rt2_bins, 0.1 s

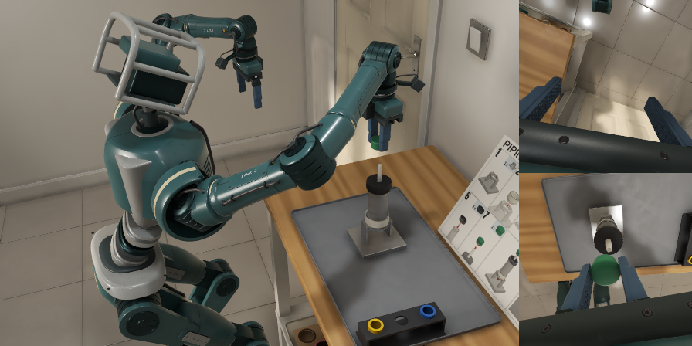R 486 -280 1089, 0 0 -100, -1 -100 0, 34. L 362 206 1024, 0 0 -100, 0 100 0, 110. Base. Camera -156 -1205 1805, 28 77 -58, 91 -40 -8

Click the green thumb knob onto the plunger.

0 128 127 128 129 128 127 201 128 128 128 128 128 128 0 128 128 128
